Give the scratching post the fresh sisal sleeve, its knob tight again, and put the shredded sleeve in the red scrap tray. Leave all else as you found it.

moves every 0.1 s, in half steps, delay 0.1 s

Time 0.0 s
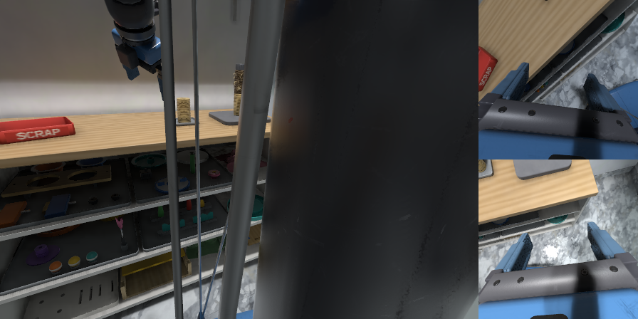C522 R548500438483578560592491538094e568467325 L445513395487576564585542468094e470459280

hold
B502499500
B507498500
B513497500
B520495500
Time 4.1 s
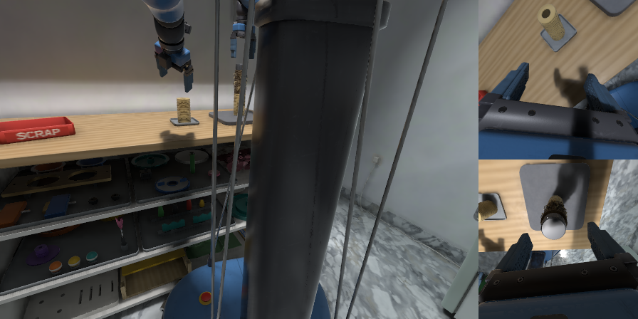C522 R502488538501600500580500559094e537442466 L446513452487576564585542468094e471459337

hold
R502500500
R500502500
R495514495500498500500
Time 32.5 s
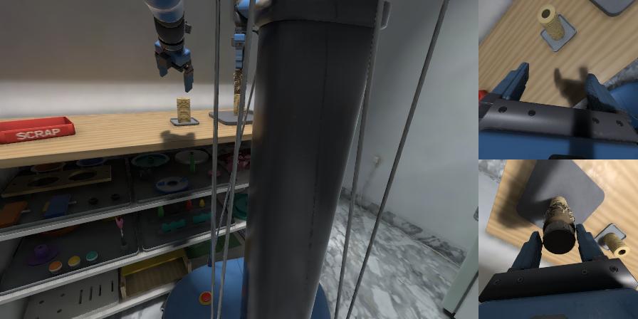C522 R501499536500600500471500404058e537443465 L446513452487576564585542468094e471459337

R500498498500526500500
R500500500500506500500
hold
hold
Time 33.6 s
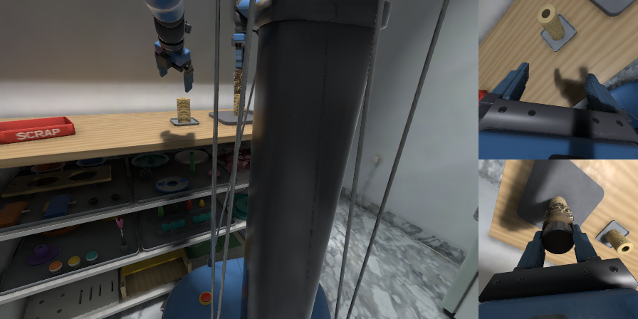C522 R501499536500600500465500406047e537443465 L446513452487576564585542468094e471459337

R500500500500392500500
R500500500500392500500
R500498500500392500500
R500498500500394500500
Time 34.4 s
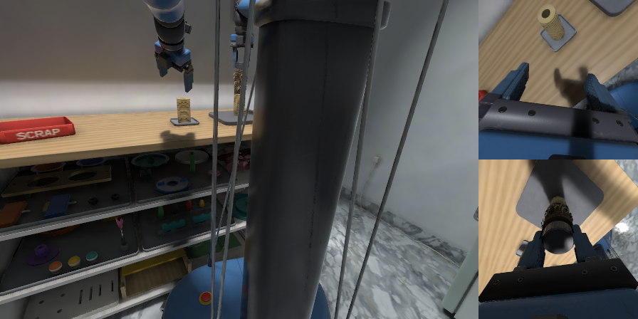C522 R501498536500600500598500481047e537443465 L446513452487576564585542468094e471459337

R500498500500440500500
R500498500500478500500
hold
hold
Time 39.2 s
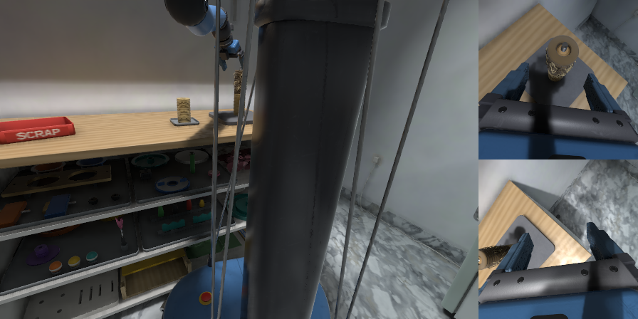C522 R565489532501585553597512479094e565468426 L495501527530574560588502453094e466464413

R619506476510528500500
R616506477511528498500 L498498498500500500500
R608504480511528498500
R587504484508522500500
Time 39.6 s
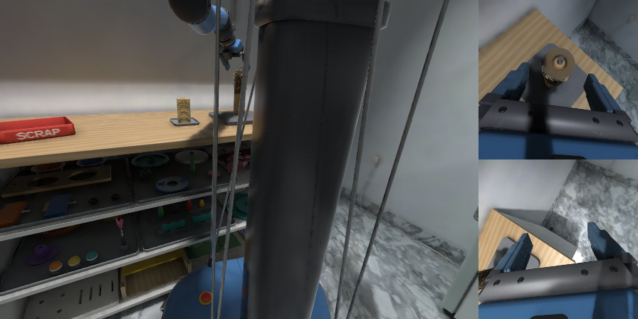C522 R588491527511581557592514462094e568469419 L498500530532573560588500453094e467462416

R559504489506514499500
R529502495502508498500
R508500500
hold
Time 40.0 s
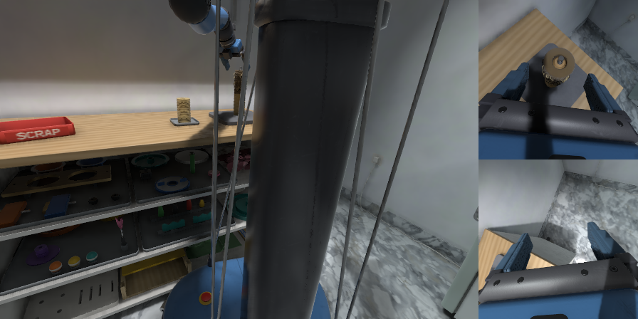C522 R605491524520578560585516451094e569469417 L498500530532573560588500453094e467462416

hold
L506516511
L514532525
L518542534
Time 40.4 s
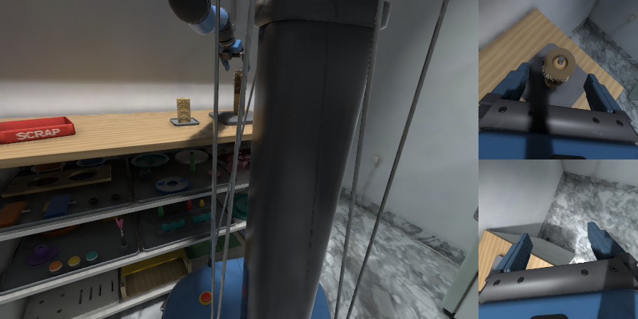C522 R605491524520578559585516450094e569469417 L498502531532573560588500453094e467462417

L520546536500500500460
L518542534500500500460
L514532525500500500460
L508516512
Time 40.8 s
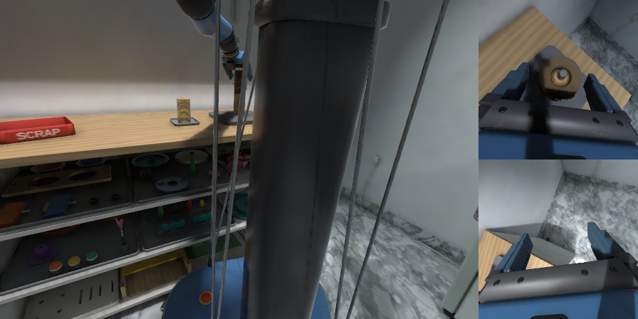C522 R605491524520578559585516450094e569469417 L502510538532573560588500453094e469457425

R500498498 L502504502500500500468
hold
hold
hold
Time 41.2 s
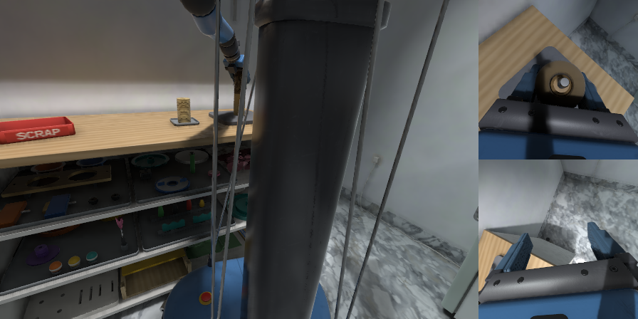C522 R605491524520578559585516450094e569469417 L503514540532573560588500453060e470455428

hold
hold
hold
L500474500
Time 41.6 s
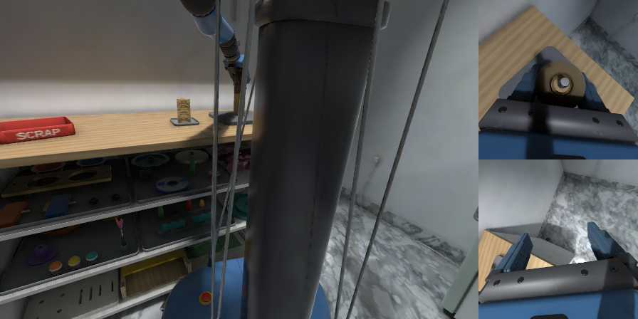C522 R605491524520578559585516450094e569469417 L503514540532573560588500453060e470456428

L500448500
L500422500
L500406500
L500398500
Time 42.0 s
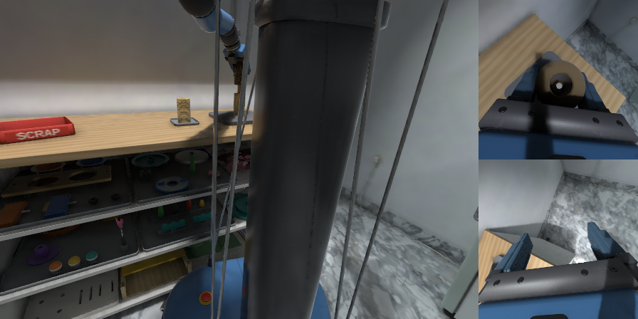C522 R605491524520578559585516450094e569469417 L503501540532573560588500453060e470456426

L500400500
L491412494500498500500
L476430487500496500500
L454466475498492500500
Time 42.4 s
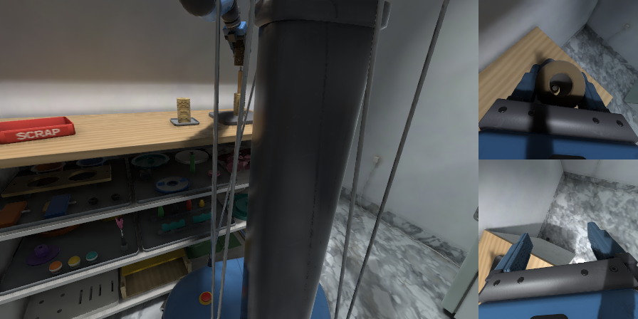C522 R605491524520578559585516450094e569469417 L502483540531573560589500454060e470456427

L434498461498486502500
L416520451498482502500
L403528445498480502500
L399532442498478502500
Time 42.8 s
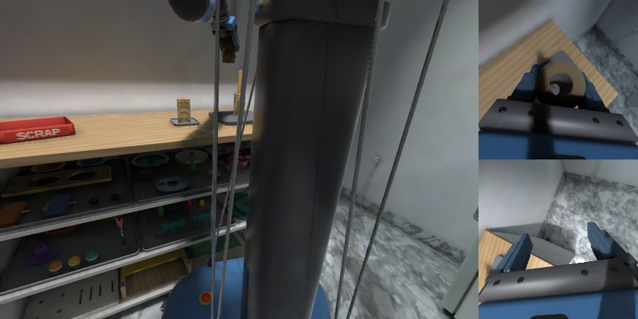C522 R605491524520578559585516450094e569469417 L486481530524575562593500464060e466461419

L399532440498478502500
L399532442498478500500
L399532442500478500500
L399532442500478502500
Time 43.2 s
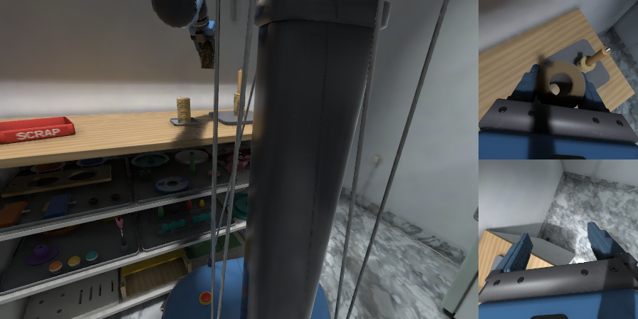C522 R605491524520578559585516450094e569469417 L463488517513575564598499480060e460466405

L401532442500478502500
L401532442502478500500
L399530440502478500500
L399530440500478500500
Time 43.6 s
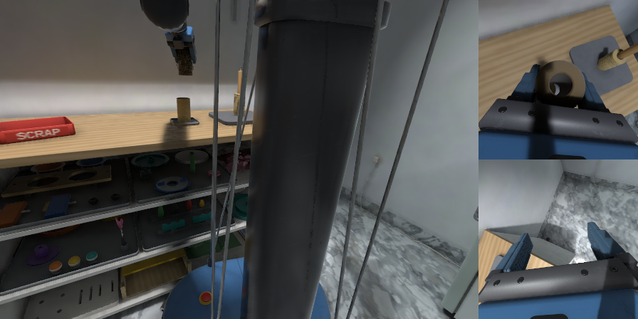C522 R605491524520578559585516450094e569469417 L441496504502575566600500497060e459469391

L399532442500476500500
L399532442500476502500
L399532440498476502500
L398532440498476500500
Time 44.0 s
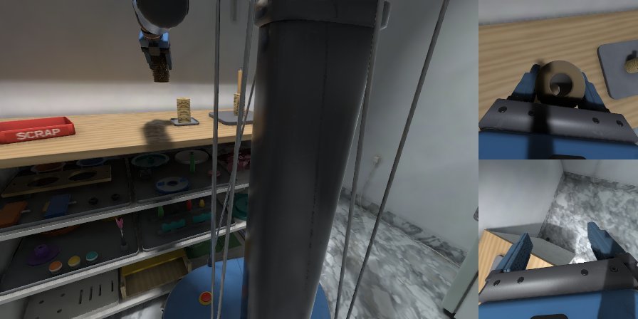C522 R605491524520578559585516450094e569469417 L419502491491575566599500514060e460470382

L398532440498476500500
L399532440498474500500
L399532440498474500500
L398532440498474502500
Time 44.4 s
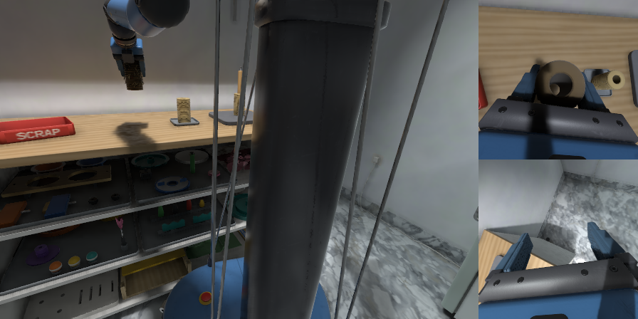C522 R605491524520578559585516450094e569469417 L397510477480576562595499532060e460470380

L398532440496472501500
L398530440498472502500
L398530438498474502500
L398530438500474502500
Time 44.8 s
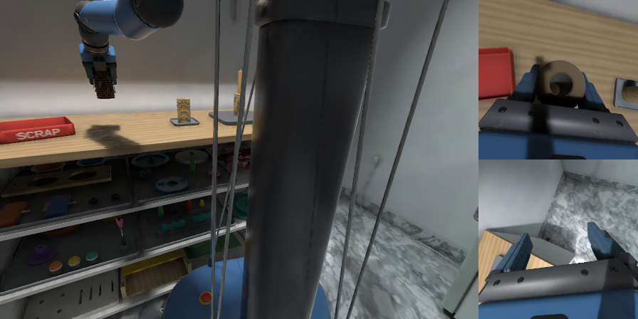C522 R605491524520578559585516450094e569469417 L374517464468577556586499550060e457470382

L398530440500472502500
L398530440502472502500
L398530438502472502500
L399530440501474504500
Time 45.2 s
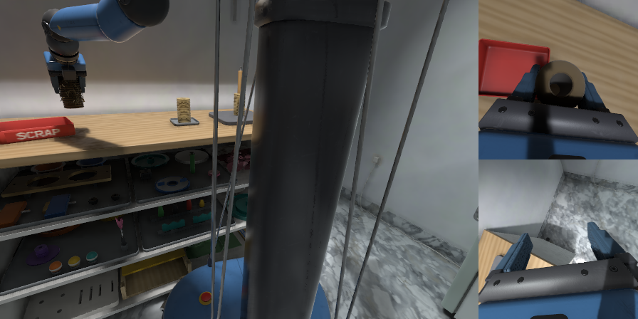C522 R605491524520578559585516450094e569469417 L352524450457576549574500567060e450469385

L407526445503476505500
L425520455504480503500
L449512468502486502500
L474504485
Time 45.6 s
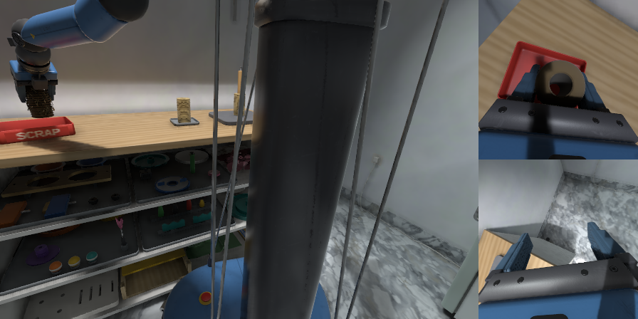C522 R605491524520578559585516450094e569469417 L334530439448574543563499578060e439467387

hold
hold
hold
L500500500
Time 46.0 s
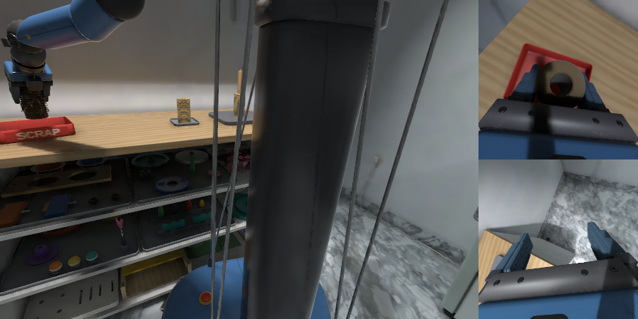C522 R605491524520578559585516450094e569469417 L332530438446573542561500579060e437466388

hold
L500510500
L500526500
L500542500
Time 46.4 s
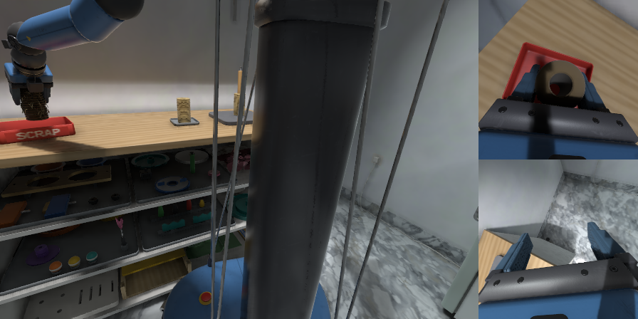C522 R605491524520578559585516450094e569469417 L332532438447573542562500579060e436466388

L500552500
L500548500
L500536500
L500520500500500500534
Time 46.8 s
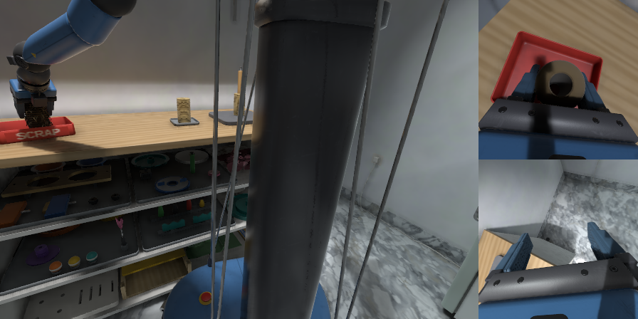C522 R605491524520578559585516450094e569469417 L332542438446573542562500579060e432465389

L502508498
L502502498
hold
hold
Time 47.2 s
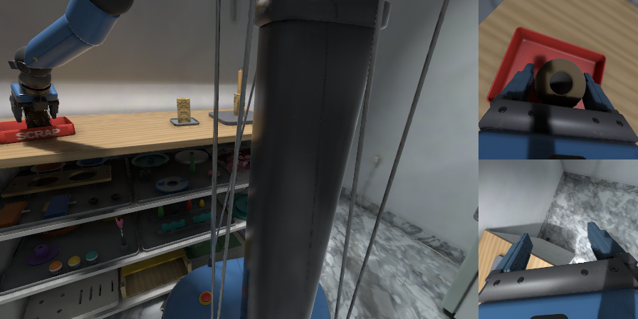C522 R605491524520578559585516450094e569469417 L332544438446573542562500579078e430464390

hold
hold
hold
L509480494
L519456485
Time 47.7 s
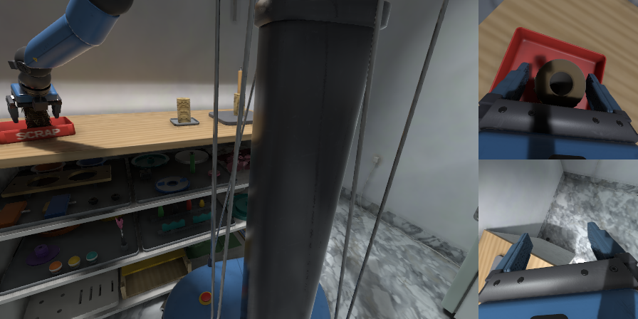C522 R605491524520578559585516450094e569469417 L332544438446573542562500579094e430464390

L531438475
L539426475
L552430485500504500500
L562444504498510500500
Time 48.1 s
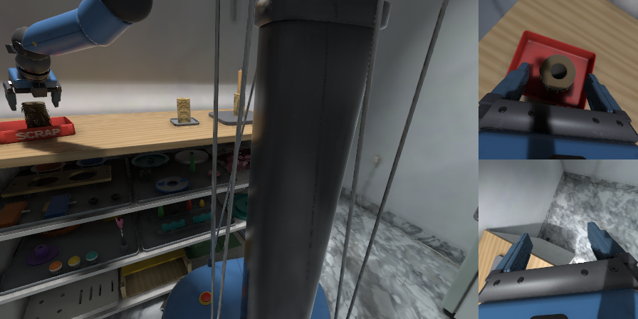C522 R605491524521578559585516450094e569469417 L338532434446573542562500579094e443468385

L574468528498516498500
L584488549498522498500
L594498561500526498500
L600500564500528498500
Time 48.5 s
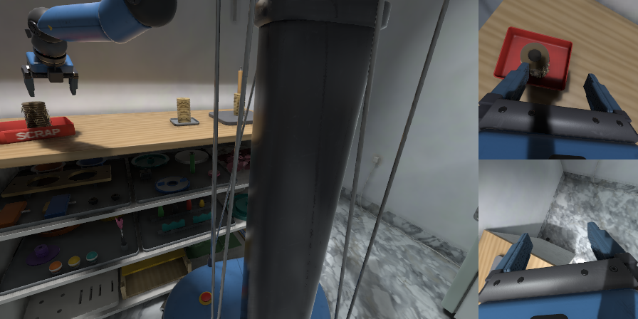C522 R605491524521578559585516450094e569469417 L352524437451574545568500573094e456470381

L602500564500528500500
L602498564500528500500
L602498564500530498500
L601500566500530498500
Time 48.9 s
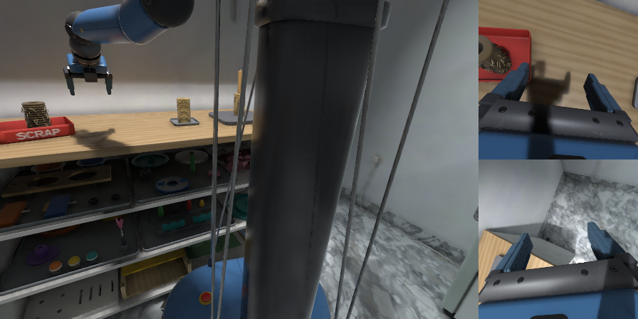C522 R605491524521578559585516450094e569469417 L373524451461575554582501558094e464470377

L602500564500530500500
L602498564500530500500
L604500565500532498500
L604500565500532498500
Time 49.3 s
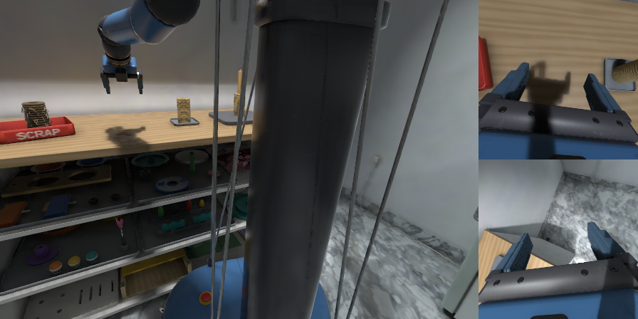C522 R605491524521578559585516450094e569469417 L398523467476576561593501536094e467470373

L604498565500532498500
L602498564502532498500
L600498562502532498500
L595500557502530498500
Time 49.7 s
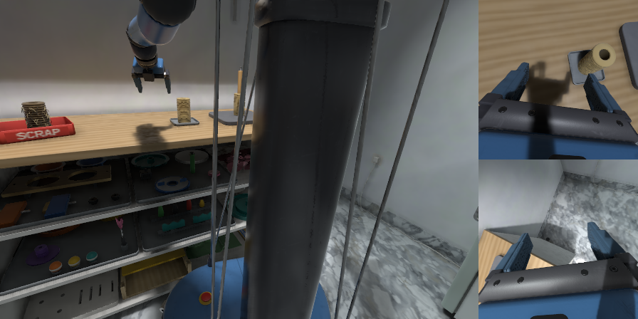C522 R605491524521578559585516450094e569469417 L421523481491576565599500513094e465470373

L578508550502524498500
L557520542502518498500
L533532531502512498500
L513538517
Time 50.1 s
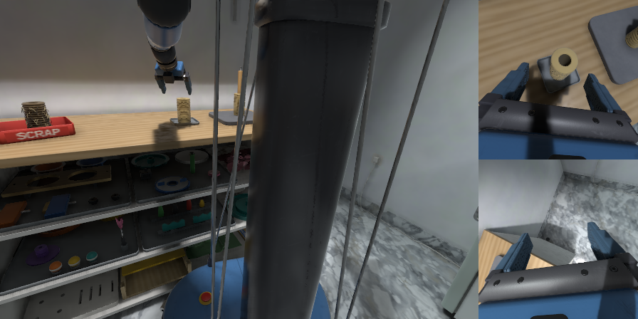C522 R605491524520578559585516450094e569469417 L438525492503575566600500495094e462470378

L503524507502502500500
L502508502
hold
hold
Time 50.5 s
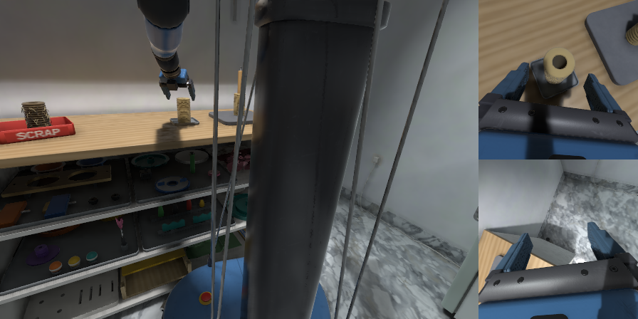C522 R605491524520578559585516450094e569469417 L440531494505574567600500493094e461470381

L500514512
L501530527
L501542539
L502548541500500500460
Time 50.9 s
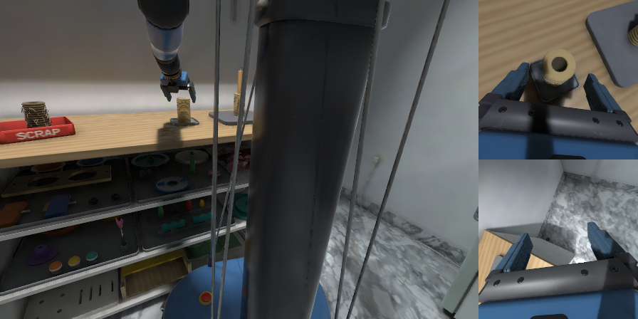C522 R606491524520578559585516450094e569469417 L440534497505574567600500493094e460470384

L503542537500500500460
L503532527500500500460
L501516515500500500460
L500504502
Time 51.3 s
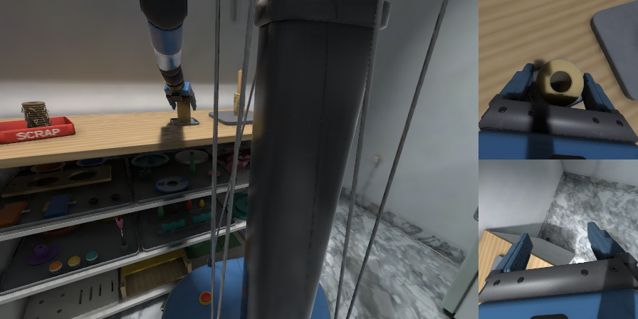C522 R605491524520578559585516450094e569469417 L440543505505574567600500493073e457469395

hold
hold
hold
L500476500
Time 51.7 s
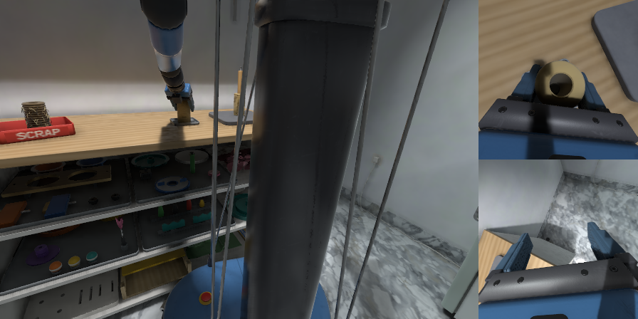C522 R605491524520578559585516450094e569469417 L440544506505574567600500493060e457468396

L502450500
L507426503
L515410507500502500500
L530402516500506500500
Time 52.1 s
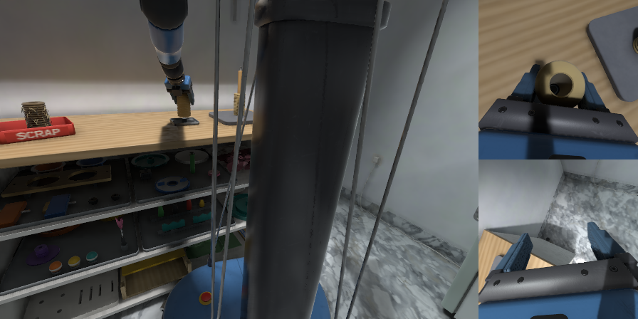C522 R605491524520578559585516450094e569469417 L440537506505574567600500493060e458469392

L542402524498510500500
L551402530498512500500
L553402531500512500500
L555402531500512500500
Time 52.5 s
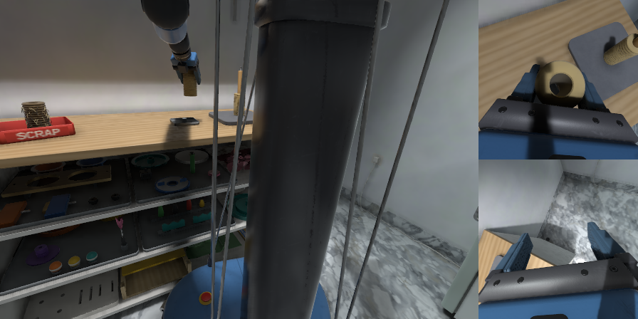C522 R605491524521578559585516450094e569469417 L449513510509575566599500487060e459469393

L557404531500514500500
L563406534500514498500
L568414538500514498500
L577426543500516500500
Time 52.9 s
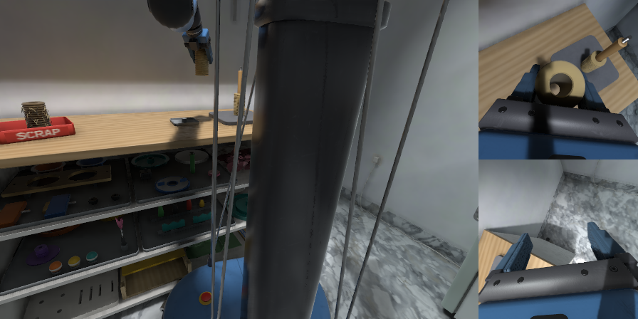C522 R605491524521578559585516450094e569469417 L462492517515575565597500477060e459467402

L586440549500516500500
L592458552500516500500
L596472553500518500500
L598488551502518498500
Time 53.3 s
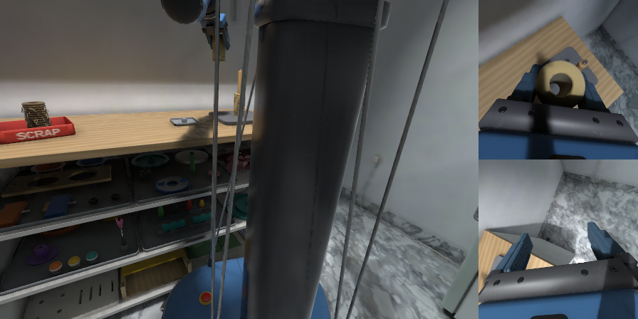C522 R605491524521578559585516450094e569469417 L480479528523575562594500466060e463462416

L593500548502516498500
L570506538500512498500
L548506526500508500500
L524504513502504500500
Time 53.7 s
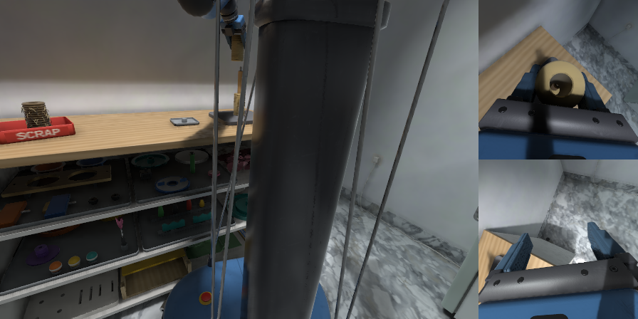C522 R606491524521578559585516450094e569469417 L500478539530575559589500455060e469456428

hold
hold
hold
hold
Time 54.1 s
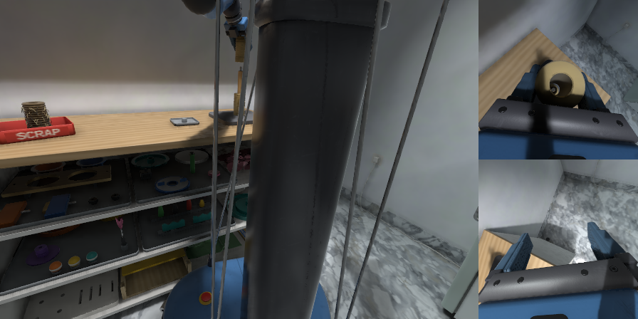C522 R605491524520578559585516450094e569469417 L503479540531574559588500453060e470455429

L500520500
L500542498
L498552498
L498554498
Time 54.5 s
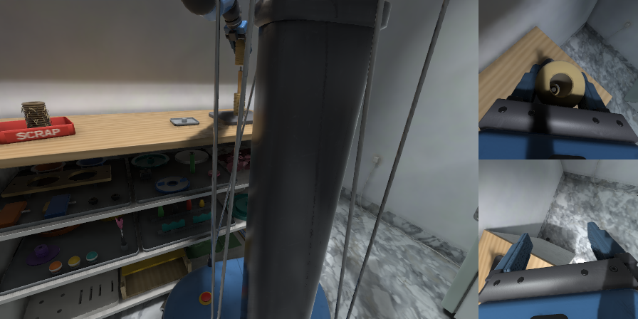C522 R605491524520578559585516450094e569469417 L503482540531574559588500453060e470455428

L498566498
L500580498
L500586500
L500582500
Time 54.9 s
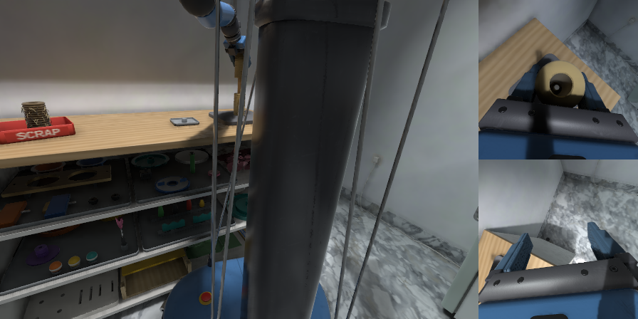C522 R605491524520578559585516450094e569469417 L503496540531574559588500453060e470456427

L500564500
L500540498500500500534
L500518498
hold
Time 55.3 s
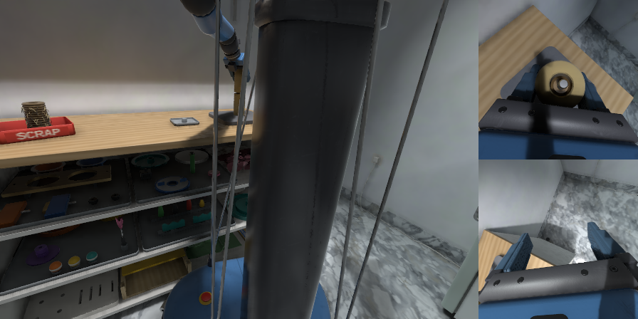C522 R605491524520578559585516450094e569469417 L503513540531574559588500453060e470455428

hold
hold
L498502500
hold
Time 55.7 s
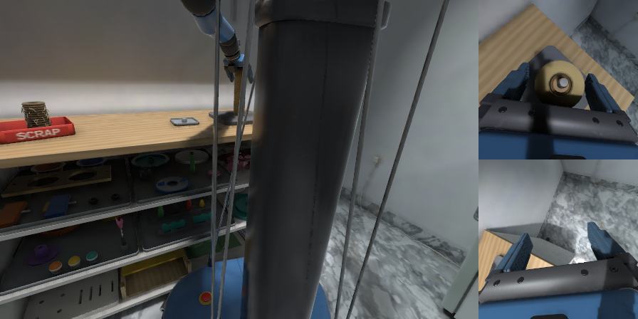C522 R605491524520578559585516450094e569469417 L503513540531574559588500453094e470455428

L500500500
hold
hold
hold
R478498490500494500500 L494480487
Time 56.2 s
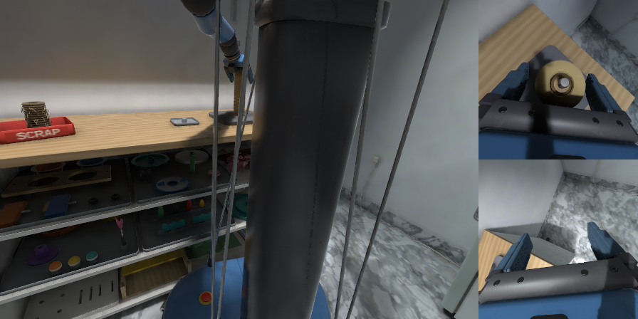C522 R605491524520578559585516450094e569469417 L503514540531574559588500453094e470455428

R449498478498488498500 L485460473
R421494465499482496500 L477442459
R400492456499478496500 L471432450501504504500
R391494451497476495500 L460444443508520522500
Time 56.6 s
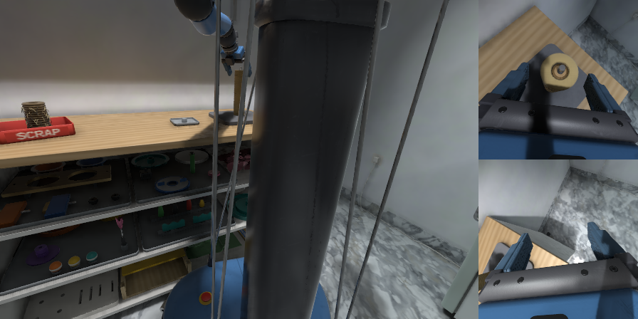C522 R593491519516578561590514459094e567470411 L499504534531574559588501453094e468459421

R387494450497474495500 L450464440512536541500
R387496452496472497500 L446486441516548554500
R387496454496470497500 L444502442516556564500
R387496454499470496500 L441510444515560568500
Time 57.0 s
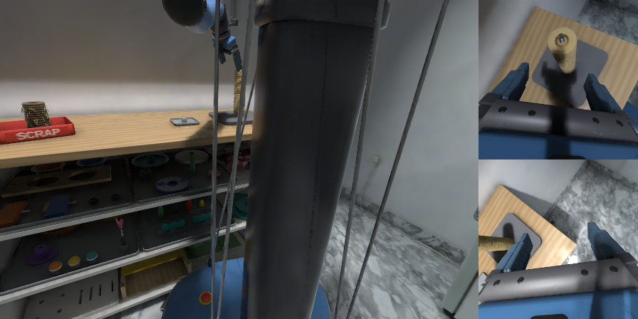C522 R571489509508579561596510475094e565470398 L490497522525577559571527435094e465465409

R385494452499468496500 L440508444513562568500
R385494450499466496500 L440508442510562567500
R385494450499466496500 L442506440507562569500
R383496451499466496500 L442506442505562568500
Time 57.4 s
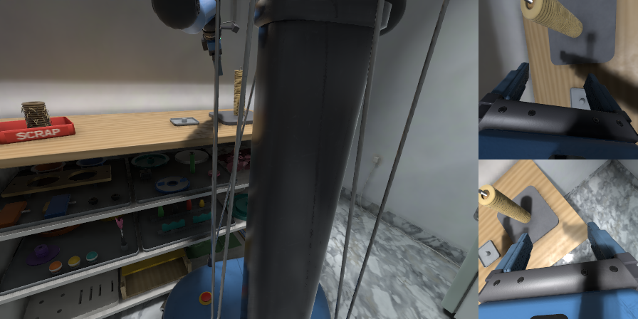C522 R546488498497579561600505498094e571468391 L477499509512580559513557419094e463468397

R385494452501464496500 L441508444501562567500
R387494452502464498500 L442508442497562567500
R393494455502466498500 L442506442493562566500
R415496465500472498500 L440506440490562565500
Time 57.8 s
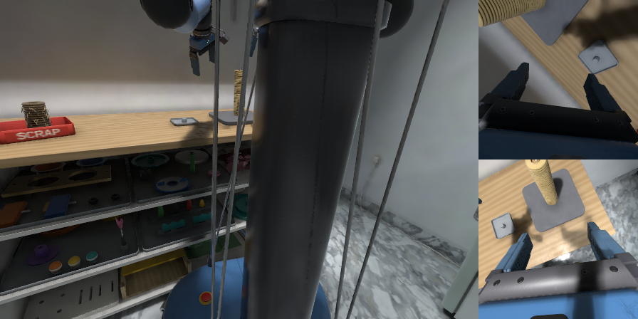C522 R521487487484579559597501524094e576468393 L464501496498582558447548430094e462470384

R440498474500480498500 L440508440486562564500
R468498486 L441508438482562564500
L439508437476562563500
R500500500500498502500 L439506435470560559500
